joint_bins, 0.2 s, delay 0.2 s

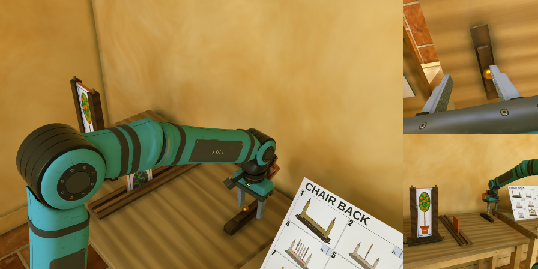R joints -5 6 109 0 64 -3, 686 56 83, 0 0 -100, -14 99 0, 62. Camera 56 -557 911, 49 68 -55, 81 -59 0

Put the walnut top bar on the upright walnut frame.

127 132 133 128 119 129 143
